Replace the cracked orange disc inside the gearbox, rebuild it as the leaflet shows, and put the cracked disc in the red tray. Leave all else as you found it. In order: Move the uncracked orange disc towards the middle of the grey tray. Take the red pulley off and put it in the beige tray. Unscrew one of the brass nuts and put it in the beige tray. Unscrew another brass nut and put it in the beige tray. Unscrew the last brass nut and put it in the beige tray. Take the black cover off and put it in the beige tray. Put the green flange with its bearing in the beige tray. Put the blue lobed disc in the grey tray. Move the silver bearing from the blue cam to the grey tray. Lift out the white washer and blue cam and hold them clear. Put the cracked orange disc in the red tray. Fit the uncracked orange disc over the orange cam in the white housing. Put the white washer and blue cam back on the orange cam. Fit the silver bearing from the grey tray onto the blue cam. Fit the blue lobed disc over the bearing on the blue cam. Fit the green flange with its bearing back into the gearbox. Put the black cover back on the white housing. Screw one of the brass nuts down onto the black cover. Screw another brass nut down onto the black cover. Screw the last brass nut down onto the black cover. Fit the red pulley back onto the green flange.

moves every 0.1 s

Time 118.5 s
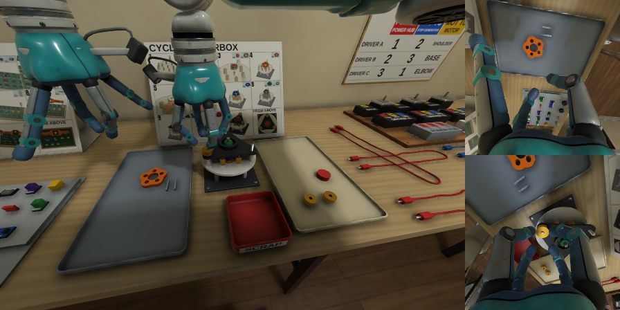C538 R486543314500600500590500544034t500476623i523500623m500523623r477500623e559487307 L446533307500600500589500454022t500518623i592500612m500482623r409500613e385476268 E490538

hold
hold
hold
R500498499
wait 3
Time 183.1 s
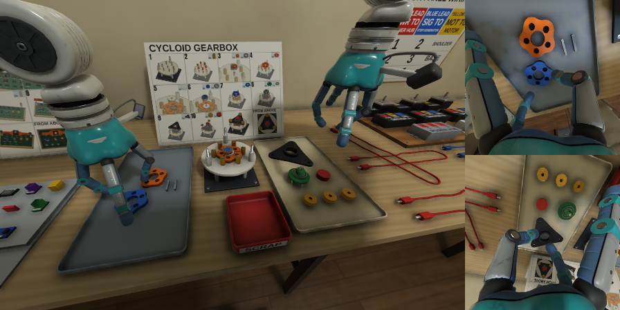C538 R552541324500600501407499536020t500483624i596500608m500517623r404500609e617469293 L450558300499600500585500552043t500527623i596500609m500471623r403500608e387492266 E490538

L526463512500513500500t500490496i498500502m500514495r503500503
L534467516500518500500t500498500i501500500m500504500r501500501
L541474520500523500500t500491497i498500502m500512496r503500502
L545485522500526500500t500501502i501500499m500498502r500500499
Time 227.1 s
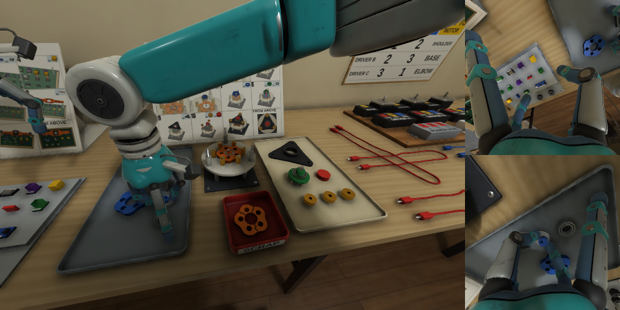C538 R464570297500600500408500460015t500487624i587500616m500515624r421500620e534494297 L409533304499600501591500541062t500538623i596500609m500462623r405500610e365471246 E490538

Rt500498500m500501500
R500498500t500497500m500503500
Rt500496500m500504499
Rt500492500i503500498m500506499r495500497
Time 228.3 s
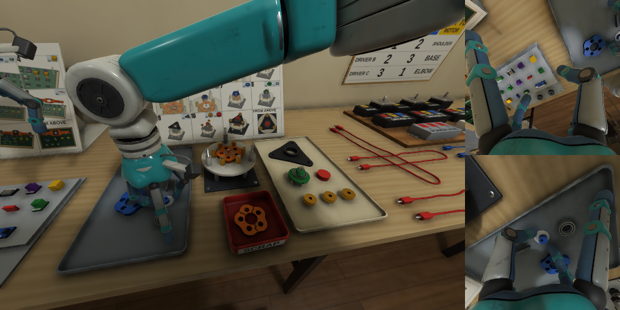C538 R464570297500600500408500460028t500479623i590500614m500521623r405500609e534494297 L409533304499600501591500541062t500538623i596500609m500462623r405500610e366471246 E490538

Ri503500497
Ri503500497
Ri503500497
R500499499
R500500498i503500497
hold
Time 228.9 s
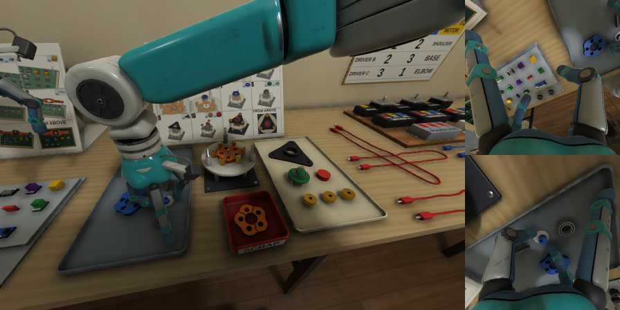C538 R464570297500600500408500460028t500479623i592500612m500521623r404500608e534494297 L409533304500600501591500541062t500538623i596500609m500462623r405500610e366471246 E490538

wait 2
Rt500504500i505500496m500494500
hold
Rt500504500
Rt500504500m500494499
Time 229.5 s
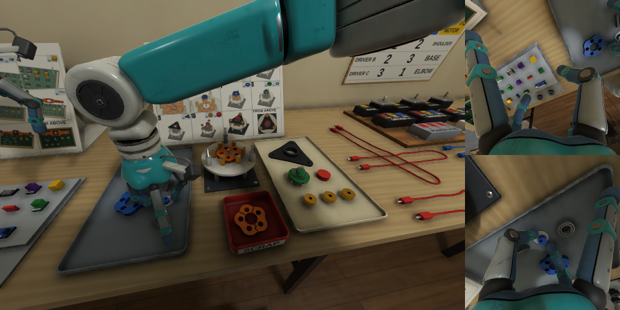C538 R464570297500600500408500460021t500482623i595500610m500517624r404500608e534494297 L409533304500600501591500541062t500538623i596500609m500462623r405500610e366471246 E490538

Rt500504500m500494499
Rt500504500m500495500
Rt500504500m500495500
Rt500501499m500498499
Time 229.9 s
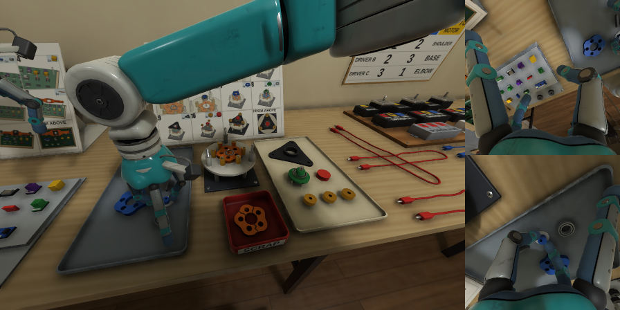C538 R464570297500600500408500460012t500486624i596500609m500512624r404500608e534494297 L409533304499600501591500541062t500538623i596500609m500462623r405500610e365471246 E490538

Rt500505497i499500501m500493496r502500502
Rt500506497i496500504m500492495r504500504
R500497499i494500505r505500504
R500494499i494500505r505500504
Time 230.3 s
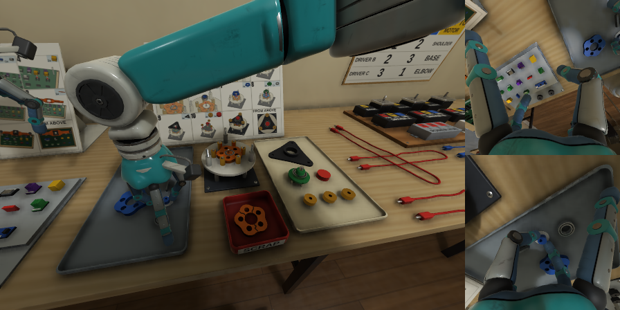C538 R464570297500600500408500460012t500486623i593500612m500512623r407500611e534494297 L409533304499600501591500541062t500538623i596500609m500462623r405500610e366471246 E490538

R500491500i495500504r505500504
R500490500i496500503r505500504
R500488499r506500504
R500487498
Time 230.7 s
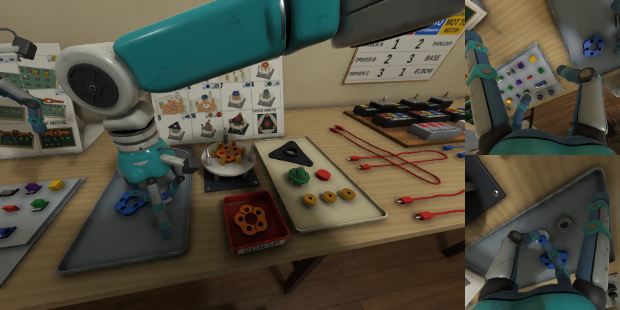C538 R464567297500600500408500460012t500486623i588500615m500512623r412500615e535492298 L409533304500600501591500541062t500538623i596500609m500462623r405500610e366471246 E490538

R500489499
Ri499500501r504500502
R501498499
Rr504500502
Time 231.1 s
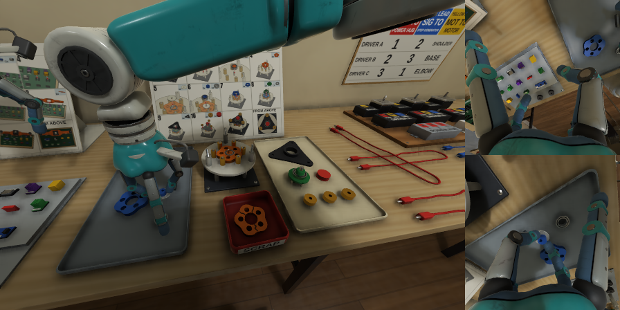C538 R464564297500600500408500460012t500486623i587500616m500512623r418500618e535490298 L409533304500600501591500541062t500538623i596500609m500462623r405500610e366471246 E490538

hold
Lt500502501i499500501m500498501r500500499
Lt500510503i494500505m500490502r505500504
Lt500522503i485500510m500478502r514500509
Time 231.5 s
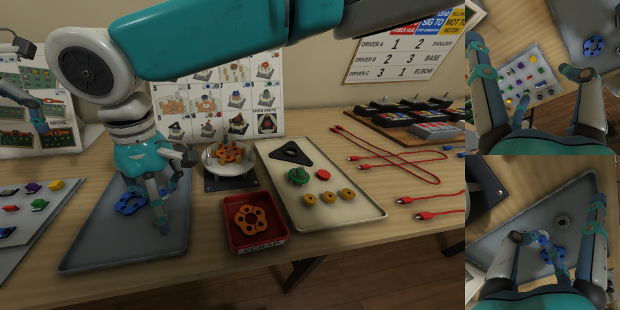C538 R464564297500600500408500460012t500486623i586500617m500512623r420500620e535490298 L409533304500600501591500541074t500544625i593500611m500456625r409500613e366471246 E490538

Lt500526501i480500513m500471500r518500511
Lt500522498i482500510m500475498r515500508
Lt500515497m500485497r508500503
Lr502500500
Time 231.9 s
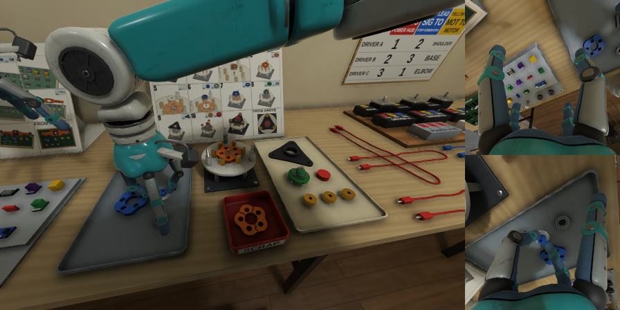C538 R464564297500600500408500460012t500486623i586500617m500512623r420500620e535490298 L409533304500600501591500541126t500571624i574500623m500429624r430500626e366471246 E490538

Lr498500498
Lr497500497
R500492499e499492502 Lt500491500i491500500m500508500r505500497
R500481499 Lt500488500i488500500m500512500r509500497
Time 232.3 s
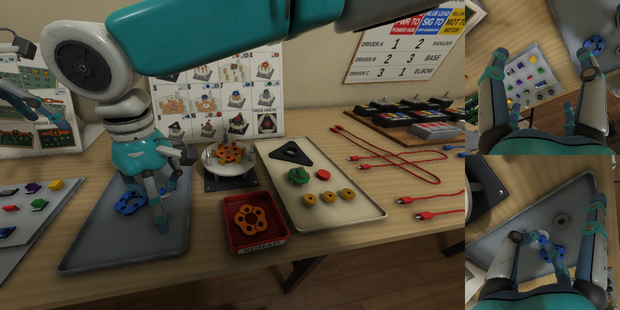C538 R464562297500600500409500460012t500486623i586500617m500512623r420500620e535489299 L409533304500600501591500541122t500568624i567500624m500432624r435500625e366471246 E490538

R502469501 Lt500489500i489500500m500511500
R505461502500503500500 Lt500492499i490500499m500510499r508500498
R510461507500508500500 L506501497500502500500t500494500i490500500m500511500r511500500
R517469512500513500500 L515506493500506500500t500495500i489500500m500511500r512500500
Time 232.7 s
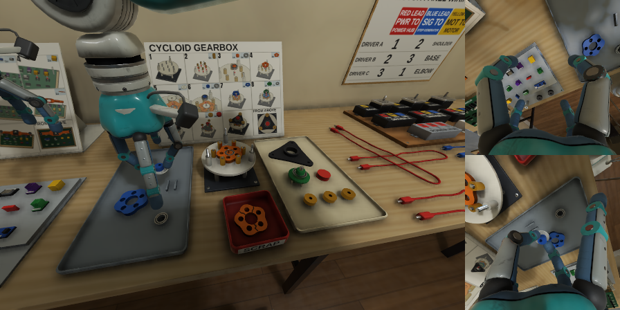C538 R468546300499600501405500467012t500486623i586500617m500512623r420500620e539481302 L411534303500600500592500538097t500557623i554500623m500446623r446500623e366472246 E490538

R523479517500516500500 L526511489500510500500t500494500i489500500m500512500r513500500
R524488518500518500500 L534514486500512500500t500493500i489500500m500512500r512500500
R524494518500518500500 L539517484500514500500t500492500i489500500m500512500r512500500
R524498518500518500500 L542519482500515500500t500492500i488500500m500512500r512500500
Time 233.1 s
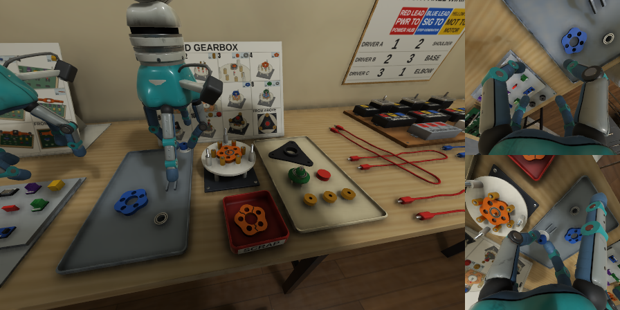C538 R478542308499600501400500494012t500486623i586500617m500512623r420500620e549477306 L426541297499600500598501520075t500548623i541500624m500460623r460500623e369476251 E490538

R524499518499518500500 L545519481500516500500t500492500i488500500m500512500r512500500e518515521
R524499518499518500500 L546519481500516500500t500491500i488500500m500512500r512500500e521516522
R524499518500518499500 L544519483500516499500t500488500i487500500m500513500r512500500e523519521
R524499518501518499500 L541518483500515499500t500488500i494500500m500506500r505500500e525519520
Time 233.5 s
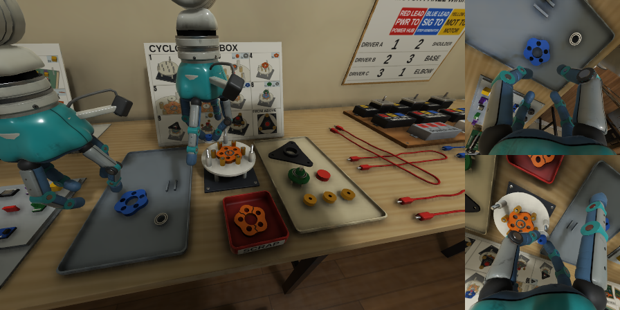C538 R487543315500600500402500518012t500486623i586500617m500512623r420500620e559478308 L443549291499600500600501498053t500538624i529500624m500472624r472500623e378484261 E490538

R522501517500517500500 L535515485500513500500t500487500i494500500m500506500r505500500
R520506515500515501500 L529512487500510500500t500492499i497500499m500502499r502500499
R515513511500511500500 L519508491500507500500t500494498i487500496m500512496r512500496
R508518505500506500500 L508502496t500496500i498500500m500501500r502500500
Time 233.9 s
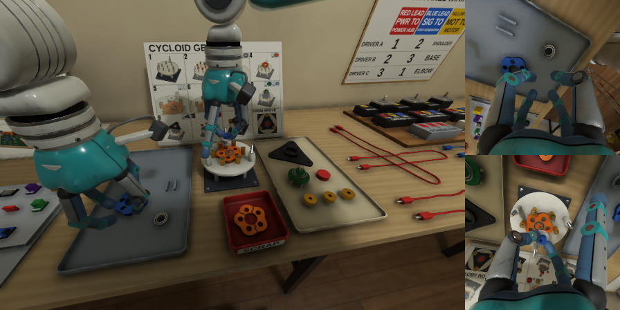C538 R496547322500600500409500541012t500486623i586500617m500512623r420500620e567479309 L456555285499600500598501482031t500525622i519500622m500481622r480500621e387490267 E490538

R502515501 L501499499t500495499i493500498m500507498r506500498
R500507500 Lt500487495i484500492m500516492r515500493
Lt500499500i499500500m500501500r501500500
Li508500503m500492503r493500503
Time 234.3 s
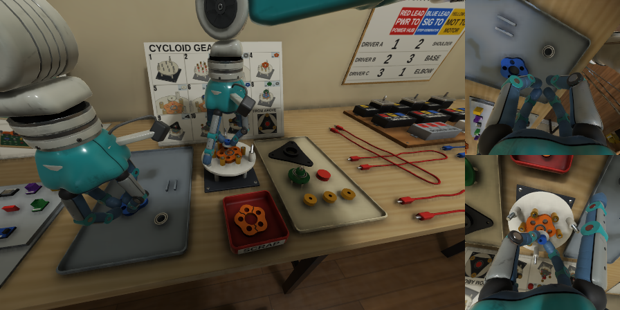C538 R496550323500600500409500541012t500486623i586500617m500512623r420500620e567482308 L456555285499600500598501482017t500518621i512500620m500488619r487500619e387490267 E490538

hold
hold
Lt500501501
Li501500500
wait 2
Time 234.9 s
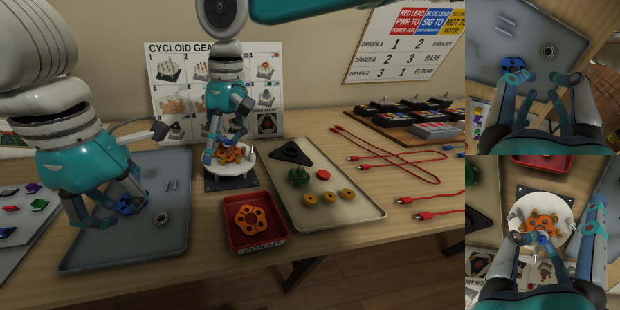C538 R496550323500600500409500541012t500486623i586500617m500512623r420500620e567482308 L456555285499600500598501482031t500523623i522500623m500478623r478500623e387490267 E490538

R501503499500501500500e499499500
R501507499500502500500
R501507499
R501506499
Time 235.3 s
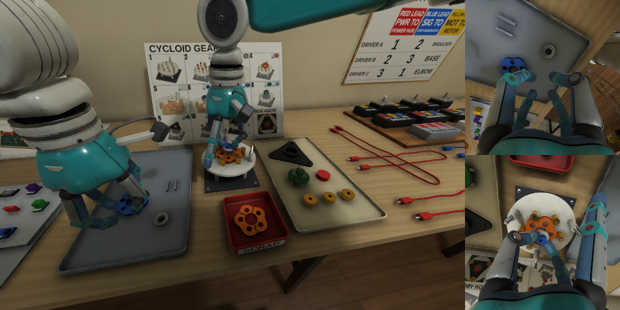C538 R497553323500600500410500543012t500486623i586500617m500512623r420500620e567483308 L456556285499600500598501482031t500523623i522500623m500478623r478500623e387490267 E490538

R500503500
R500501500
hold
R499499499
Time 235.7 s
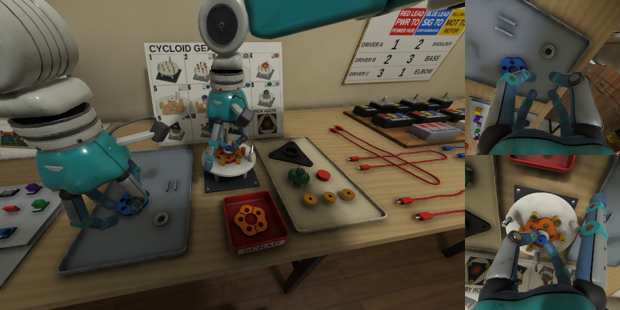C538 R497555323500600500410500543012t500486623i586500617m500512623r420500620e567484308 L456556285499600500598501482031t500523623i522500623m500478623r478500623e387490267 E490538

hold
R500499499
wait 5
R501499499
hold
R500499499
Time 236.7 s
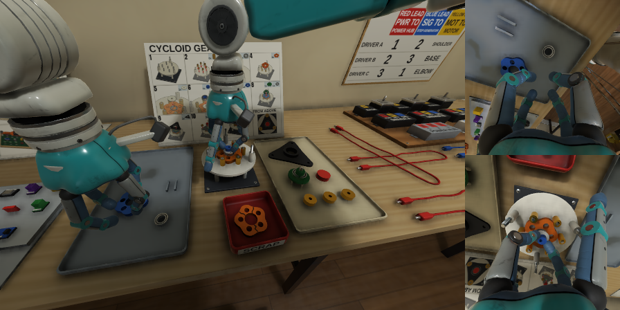C538 R497555323500600500410500543012t500486623i586500617m500512623r420500620e567484308 L456556285499600500598501482031t500523623i522500623m500478623r478500623e387490267 E490538

hold
hold
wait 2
R499499499
hold
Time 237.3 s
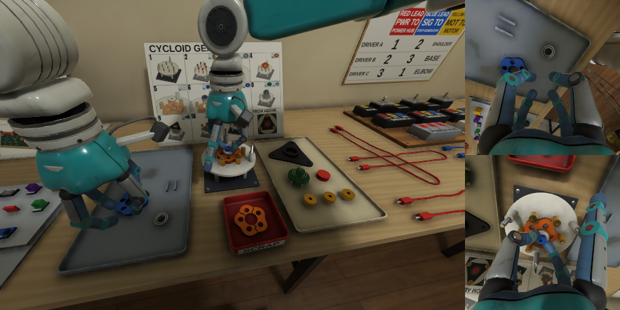C538 R497555323500600500410500543012t500486623i586500617m500512623r420500620e566484308 L456556285499600500598501482031t500523623i522500623m500478623r478500623e387490267 E490538

R500499499
hold
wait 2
R500499498
R500499499
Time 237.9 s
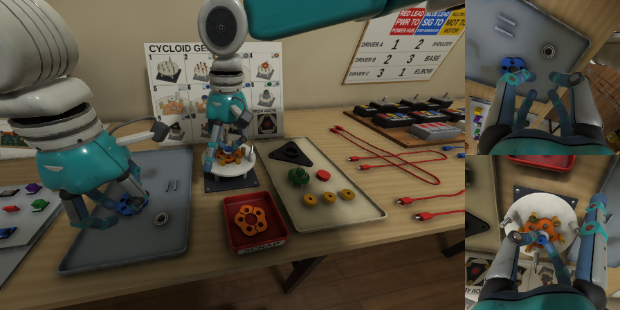C538 R497555323500600500410500543012t500486623i586500617m500512623r420500620e566484308 L456556285499600500598501482031t500523623i522500623m500478623r478500623e387490267 E490538

hold
hold
R500499499
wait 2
R500499499
R500500499
hold
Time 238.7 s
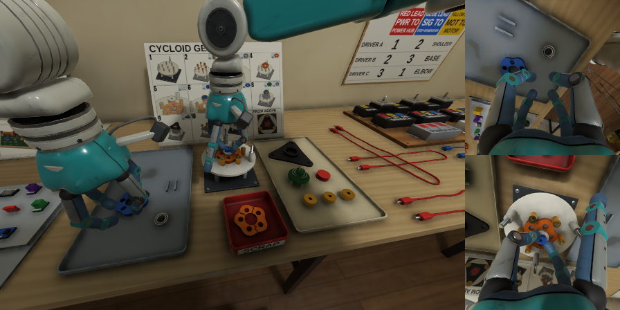C538 R496556323500600500410500543012t500486623i586500617m500512623r420500620e566484308 L456556285499600500598501482031t500523623i522500623m500478623r478500623e387490267 E490538

hold
hold
R500500499
hold
R500501499
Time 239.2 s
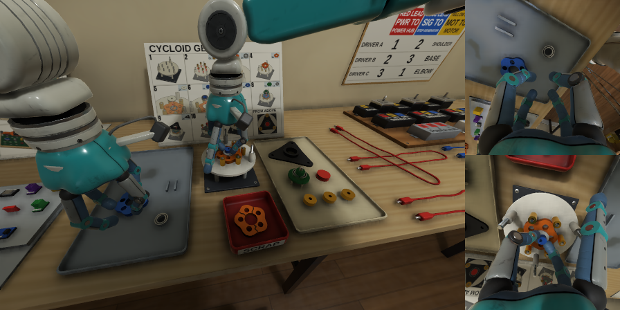C538 R496556323500600500410500543012t500486623i586500617m500512623r420500620e566485308 L456556285499600500598501482031t500523623i522500623m500478623r478500623e387490267 E490538

R500501499
hold
hold
hold
Rt500505497i502500499m500493496r499500500
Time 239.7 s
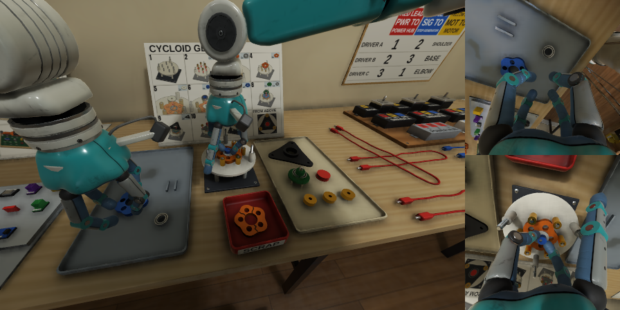C538 R496557323500600500410500543012t500486623i586500617m500512623r420500620e566485308 L456556285499600500598501482031t500523623i522500623m500478623r478500623e387490267 E490538

Rt500502498i504500497m500498498r493500496
Rt500498500i506500495m500504500r487500492
R500499499t500497500i506500495m500505500r487500490
Rm500506501
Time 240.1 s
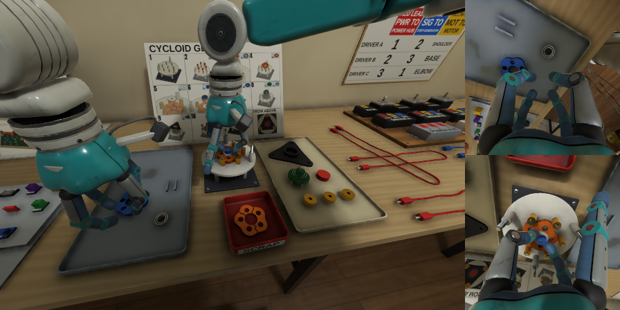C538 R496557323500600500410500543018t500484623i588500615m500515623r408500612e566485308 L456556285499600500598501482031t500523623i522500623m500478623r478500623e387490267 E490538

Rm500503501
R501492499 L504501500
R501480499 L510504501
R505471499 L515507501
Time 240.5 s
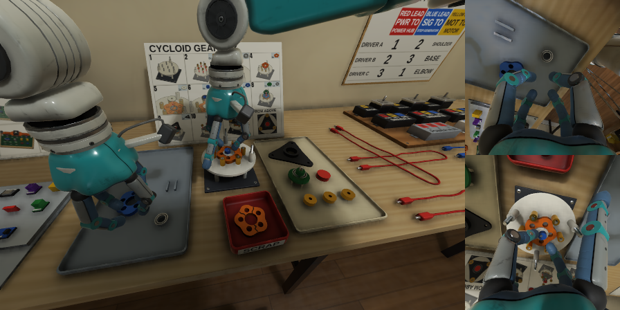C538 R497553322500600500410500543021t500483623i589500615m500517624r408500613e567483308 L458557286499600500598501482031t500523623i522500623m500478623r478500623e389491268 E490538

R512468499 L519509501
R525474499 L519509502
R539483500 L517508502
R549492499e547491495 L512506501
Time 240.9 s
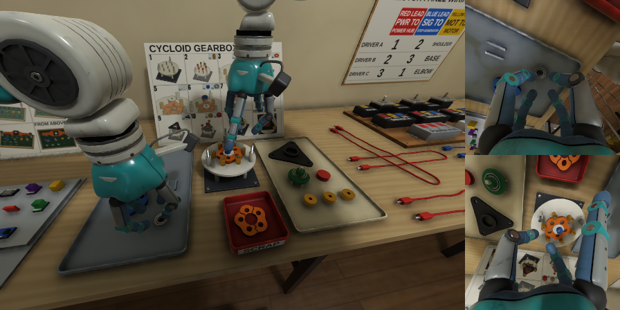C538 R510543323500600501410499543021t500483623i589500615m500517624r408500613e578477308 L467562287499600500598501482031t500523623i522500623m500478623r478500623e397495271 E490538

R553495499e550490491 L506502500
R553496499
R554497499
R552497500
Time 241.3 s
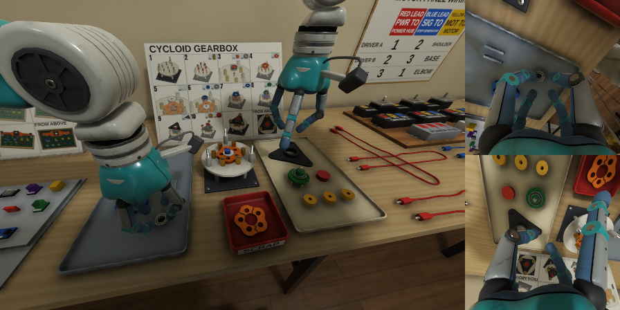C538 R534542323500600501410499543021t500483623i589500615m500517624r408500613e600474303 L467562287499600500598501482031t500523623i522500623m500478623r478500623e398496272 E490538

R549497500
R543497500
R535497500
R523498499
